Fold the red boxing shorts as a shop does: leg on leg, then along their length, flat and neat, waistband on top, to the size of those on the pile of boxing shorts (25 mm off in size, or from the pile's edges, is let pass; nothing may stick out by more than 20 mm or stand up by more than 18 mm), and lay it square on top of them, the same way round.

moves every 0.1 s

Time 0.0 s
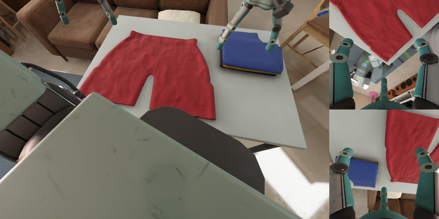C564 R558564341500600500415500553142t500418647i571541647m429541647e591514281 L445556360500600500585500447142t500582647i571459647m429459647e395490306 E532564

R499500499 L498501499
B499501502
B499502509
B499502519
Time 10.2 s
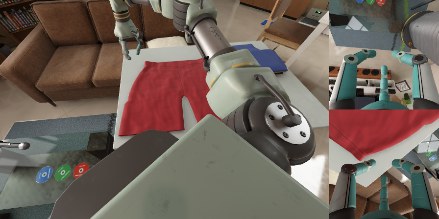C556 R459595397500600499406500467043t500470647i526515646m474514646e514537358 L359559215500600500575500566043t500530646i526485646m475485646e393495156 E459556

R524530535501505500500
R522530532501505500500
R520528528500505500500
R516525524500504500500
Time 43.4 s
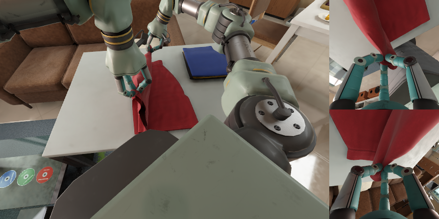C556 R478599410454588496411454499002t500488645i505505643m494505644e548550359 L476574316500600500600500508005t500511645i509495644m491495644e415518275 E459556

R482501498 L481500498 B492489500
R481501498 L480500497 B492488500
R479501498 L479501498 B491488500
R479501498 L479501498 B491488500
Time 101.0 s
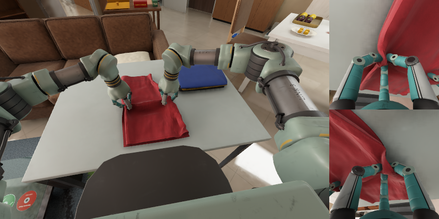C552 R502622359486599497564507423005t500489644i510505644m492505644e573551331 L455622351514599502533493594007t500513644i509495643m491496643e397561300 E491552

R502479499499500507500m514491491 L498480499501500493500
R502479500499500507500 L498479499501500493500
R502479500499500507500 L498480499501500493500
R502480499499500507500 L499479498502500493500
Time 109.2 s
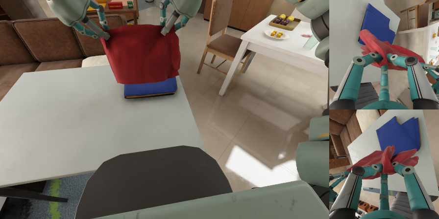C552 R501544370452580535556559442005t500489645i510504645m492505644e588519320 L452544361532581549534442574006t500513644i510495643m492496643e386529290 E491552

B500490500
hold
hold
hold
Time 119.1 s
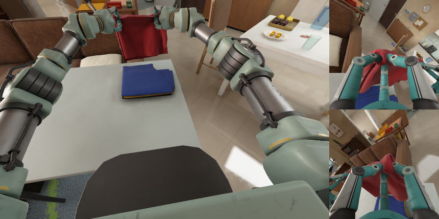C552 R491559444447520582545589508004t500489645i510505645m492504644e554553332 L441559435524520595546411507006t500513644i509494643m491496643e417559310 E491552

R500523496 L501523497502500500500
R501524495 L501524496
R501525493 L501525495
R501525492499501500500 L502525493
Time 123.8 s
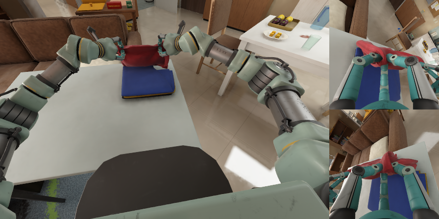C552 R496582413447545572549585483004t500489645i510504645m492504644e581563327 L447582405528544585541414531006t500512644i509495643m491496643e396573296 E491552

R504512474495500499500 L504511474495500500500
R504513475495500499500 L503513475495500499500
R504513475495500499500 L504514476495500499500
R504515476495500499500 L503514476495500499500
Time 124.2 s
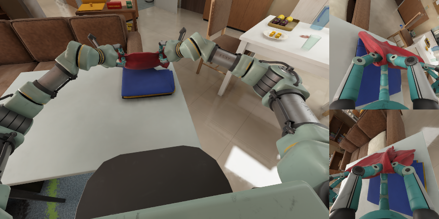C552 R497587406448549569550584478004t500489645i510504645m492504644e586565326 L448587398528549583540416536006t500512644i509495643m491496643e392575293 E491552

R504515476495500499500 L504515476495500499500
R504517477495500499500 L504517477495500499500
R504518477495500499500 L503518478495500499500
R504519478495500499500 L503518478496500500500
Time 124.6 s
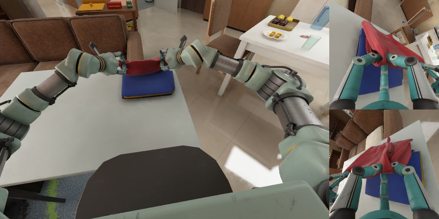C552 R498593399448554567551582474004t500489645i510504645m492504644e589568324 L449593391528553580539418541006t500512644i510495643m492496643e390577290 E491552

R503519479495500500500 L503519479496500500500
R503520479496500500500 L503519479496500500500
R503520480496500499500 L503520480495500499500i487507492
R504521480496500499500 L503521480496500499500
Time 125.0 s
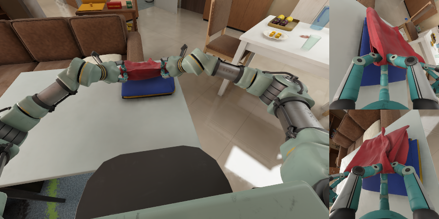C552 R499600392448557564551580470004t500489644i510504645m492504644e592571322 L450600384529557577539420545006t500512644i510495643m492496643e388580287 E491552

R503521481496500499500 L503521481496500499500
R503520483 L503521482496500500500
R502518485497500500500 L502518485497500500500
R502515487497500500500 L502515487497500500500
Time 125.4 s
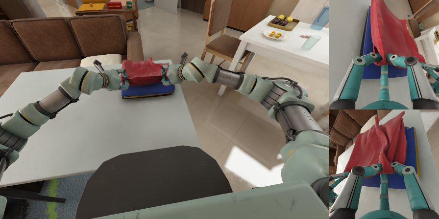C552 R500607387449560562552579467004t500489644i510504645m492504644e593575320 L451607379529560575539421548006t500512644i510495643m492496643e387584284 E491552

R502511490 L502512490
R502508492 L501508492
R501505495499500499500 L501505494499500500500m512507493
hold
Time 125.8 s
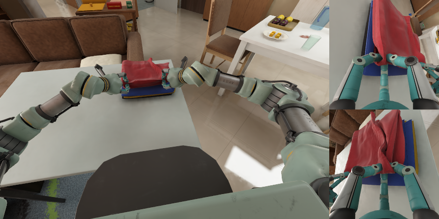C552 R501610385449561561552578465004t500489644i510504645m492504644e594577319 L451610377529561574538422549006t500512644i510495643m492496643e386586283 E491552

R500500498
L500499499
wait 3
R500499498 L500499498
R501500497 L501500497499500500500
R501501494499500500500 L501501494
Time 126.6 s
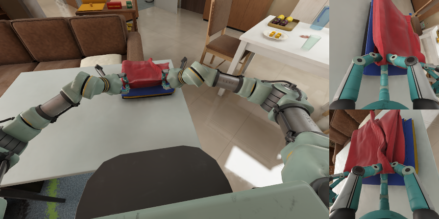C552 R500611385449561561552578465004t500489644i510504645m492504644e594577319 L451611377529561574538422550006t500512644i510495643m492496643e386586283 E491552

R502503492498500500500 L501503492498500499500
R502504491e502500499 L501504491
R501505491498500500500e502500499 L501505491498500499500
R501505491498500500500 L501505491498500500500
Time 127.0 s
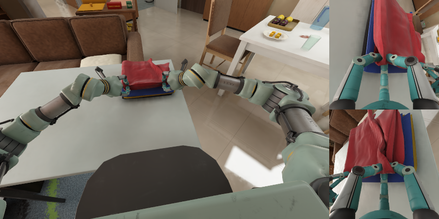C552 R501612382449562559552577464004t500489644i510504645m492504644e595577318 L452612374530562572538423551006t500512644i510495644m492496643e386586282 E491552

R501504491 L501505491498500500500
R502505490498500499500 L501505490498500500500
R502504491498500499500 L501505490498500500500
R502504492 L501503492
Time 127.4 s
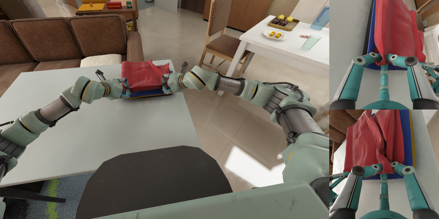C552 R501614380449564558553576462004t500489644i510504645m492504644e596577318 L452614372530564571538424553006t500512644i510495644m492496643e385587280 E491552

R501502494 L501502494m513507492
R501501496499500500500 L501501496499500500500
L500500498
hold
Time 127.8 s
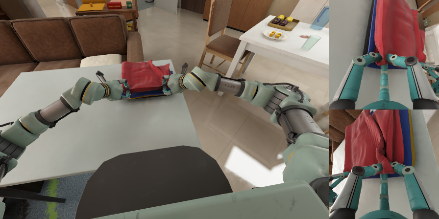C552 R501615379449565557553576461004t500489644i510504645m492504644e596577318 L452615371530564570538424553006t500512644i510495644m492496643e385587280 E491552

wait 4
Ri485493491 L500498498m512506493
R501497498t500506497i489496494m509495495 L500497497t500495498i492504496m507504496
Rt500496500i501502499m497502500 Lt500503501i501498500m497498501
R501496498t500492502i506505502m492505503 L499496498t500508502i507495502m491494503
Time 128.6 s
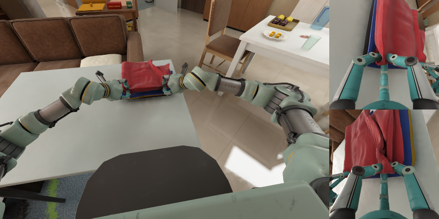C552 R502615379450565557553576461006t500488645i511505645m491505644e596577318 L452615371530564570538424553008t500513644i511495644m491496644e385587280 E491552

R501496498t500486502i512509502m486508503 Lt500512502i512492502m486491503
R501496499t500491502i509506502m490506502 L499496499t500509502i509494503m490494503
R501496499t500490501i509506501m490506501 L499496499t500509501i509494501m491495501
R501496499t500497500i503502500m497502500 L499496499t500504500i504497500
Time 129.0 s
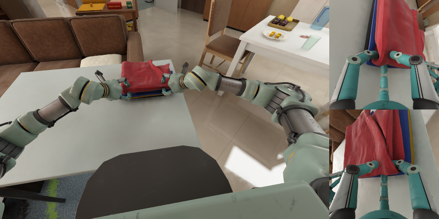C552 R502614379450565557553575461032t500476647i521512647m479512647e597577318 L452614370530565570538424554033t500525647i521488647m479488647e385587280 E491552

R502496499t500494500i505503500m495503500 L499496499t500505500i505497500m495497500
Rt500497500 L499496499
R502496499t500495500i505503500m495503500 L499496498t500504500i504498500m496498500
L499497498
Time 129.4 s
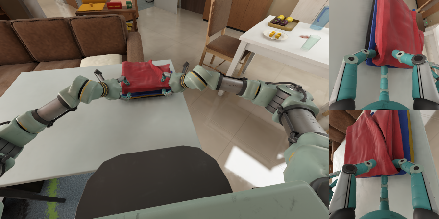C552 R503614379450565557553575461043t500470647i525515647m475515647e597576317 L451613370530565570538424553044t500530647i526485647m474485647e384586280 E491552

R502497500i502501500 L498497498m498499500
R504498500 L496498499
R508498501 L493498498
R511499501 L489499498
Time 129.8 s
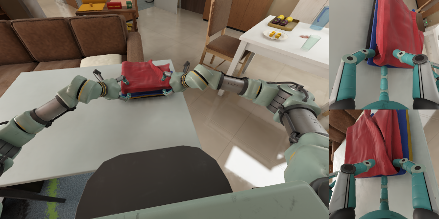C552 R504613379450565557553576461047t500468647i527516647m472516647e598576317 L450613370530565570538424553048t500532647i528484646m473484647e383586279 E491552

R515499500499500500500 L484499496499500500500
R519499499 L481499494
R522498498498500499500 L480498491498500500500
R524498495498500499500 L480498488498499500500
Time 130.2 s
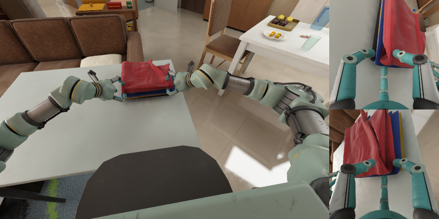C552 R509613379450565556553575460047t500468647i527516647m472516647e602575315 L444613369530565570538425554048t500532647i528484646m473484647e380585276 E491552

R524497491497501499500 L481497484497499500500
R524496488497501498500 L482496481496499501500
R521494485496501498500 L484494479496499501500
R520492484496501498500 L486492479496499501500
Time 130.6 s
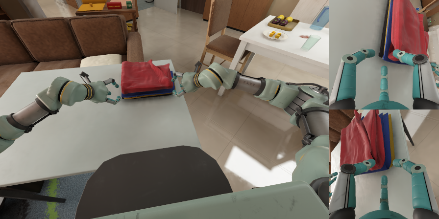C552 R517612376451568555554573457047t500468647i527516647m472516647e608572311 L438612363529568567537427558048t500532647i528484646m473484647e375582271 E491552

R516491485496502498500 L488491481495499501500
R513490488495502497500 L491490485495498501500
R510489491495502496500 L493489488494498501500
R509487493494502496500 L494488491493498501500
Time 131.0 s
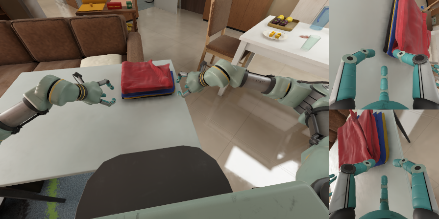C552 R522610372455572552555569452047t500468647i527516647m472516647e612569310 L435610358527572564537431562048t500532647i528484646m473484647e372578269 E491552

R507485494493502496500 L494485492492498502500
R507483494493502496500e497479507 L495483492491498502500
R506480495493502496500 L496480493492498502500
R505479495493502496500 L497478494492498502500
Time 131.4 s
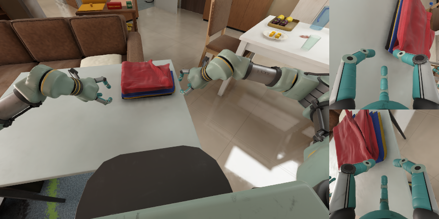C552 R524605370459578547557562446047t500468647i527516647m472516647e612562311 L433605355524578558537438569048t500532647i528484646m473484647e372573271 E491552

R504479496493502496500 L498478496493498502500
R502480497494502496500 L498480497493498502500
R501482498495501497500 L499483498494499502500
R501485499496501497500 L500485498495499501500
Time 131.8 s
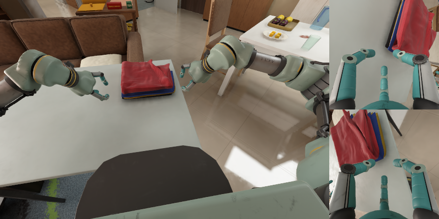C552 R526599369464583542558556441047t500468647i527516647m472516647e610556314 L432599354521583552536444575048t500532647i528484646m473484647e372567275 E491552

R501488499 L500488498
R501492499498501499500 L500491499498499500500
R500495499 L500495499
hold
